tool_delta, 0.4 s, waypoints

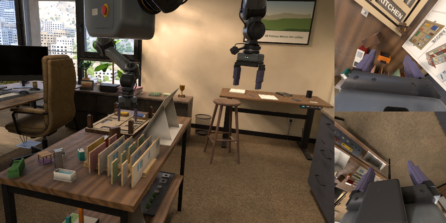R 331 142 1052, 0 100 0, 63 0 -78, 94. L -198 408 1374, 0 100 0, 99 0 17, 78. Base. Camera 544, 1 25 97, 100 -5 0

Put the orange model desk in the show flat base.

R500500500 L444486535500500519500
